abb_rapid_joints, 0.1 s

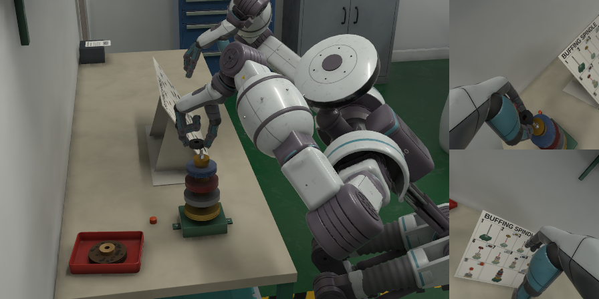R joints 156 43 -57 122 92 -115 75, 590 -119 287, 0 0 -100, 100 0 0, 119, tips 21 -14 152, 30 130 154, 6 130 154. L joints 14 109 76 124 101 -91 51, 583 295 264, 1 0 -100, -100 5 -1, 19, tips 22 -30 153, 23 -84 155, 9 -55 79. Torso joints 128. Camera 388 1635 961, 8 -88 -47, -100 -9 0
T_ROB_R: MoveAbsJ [155.5,43.3,-56.6,121.5,91.7,-115.0,75.3], vmax, fine, tool0;
T_ROB_R: g_MoveTo 119.0;
T_ROB_R: Set_thumb [21.3,-13.5,151.9];
T_ROB_R: Set_index [29.9,129.6,153.6];
T_ROB_R: Set_middle [5.7,130.1,154.5];
T_ROB_L: MoveAbsJ [14.2,109.4,76.1,123.8,101.3,-90.7,50.6], vmax, fine, tool0;
T_ROB_L: g_MoveTo 18.8;
T_ROB_L: Set_thumb [21.6,-30.1,152.8];
T_ROB_L: Set_index [22.6,-83.7,154.8];
T_ROB_L: Set_middle [8.8,-55.0,78.9];
Set_torso [128.0];

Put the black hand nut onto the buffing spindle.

T_ROB_R: Set_thumb [21.3,-13.4,152.0];
T_ROB_R: Set_index [30.0,129.5,153.6];
T_ROB_L: MoveAbsJ [13.9,110.3,77.7,125.2,101.6,-92.9,54.7], vmax, fine, tool0;
T_ROB_L: g_MoveTo 3.5;
T_ROB_L: Set_thumb [23.3,-46.3,149.2];
T_ROB_L: Set_index [25.5,-67.3,150.2];
T_ROB_L: Set_middle [8.8,-55.1,78.9];
